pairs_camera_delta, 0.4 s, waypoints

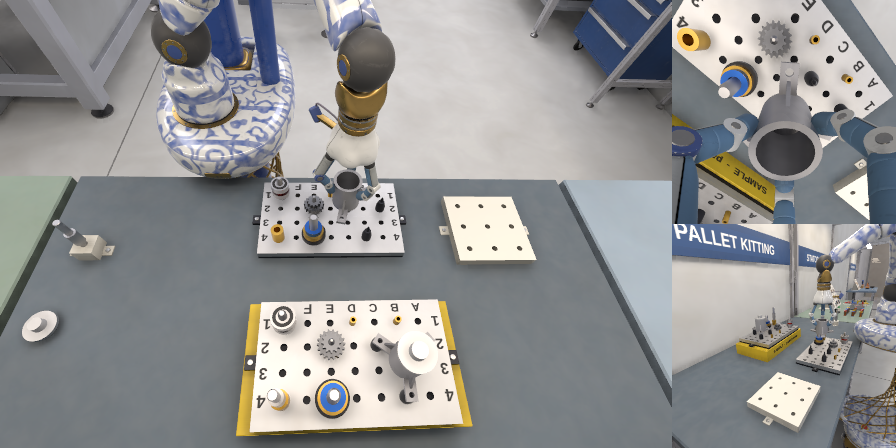R 22 -78 625, -7 53 85, 96 -21 21, 50, tips 0 -32 146, 30 17 146, -28 17 146. Base. Camera 1525, 5 -53 -85

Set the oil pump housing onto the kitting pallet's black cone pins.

position x=+50 y=+5 z=+38 rotation rx=+0.7 ry=-6.5 rz=-11.4 grip=-15 thumb thumb_x=+0 thumb_y=+19 thumb_z=-8 index index_x=-24 index_y=-15 index_z=-11 middle middle_x=+24 middle_y=-15 middle_z=-12 | base forward=+0 left=-1 turn_left=+0.0
